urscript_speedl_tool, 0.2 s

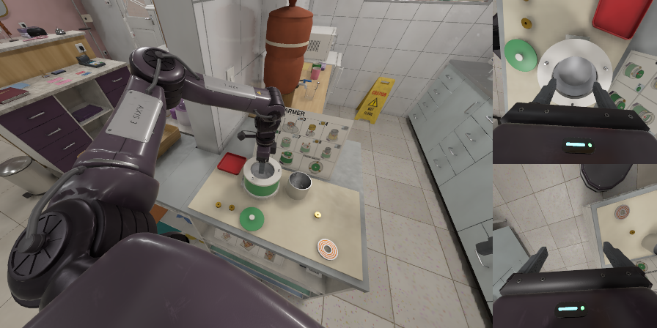R 516 353 61, 0 100 0, -83 0 55, 110. L 67 524 470, 0 100 0, 17 0 99, 72. Base. Head 34 48. Camera 689, 0 74 67, 100 0 0

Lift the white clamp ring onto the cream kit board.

speedl(in_tool([0.000, 0.000, 0.000, 0.00, 0.00, 0.00]), a=5) # right
rq_move(0) # right
speedl(in_tool([-0.010, 0.000, 0.003, 0.00, 0.00, 0.00]), a=5) # left
rq_move(89) # left
set_base([0.000, 0.000, 0.00])
set_head([0.00, 0.00])
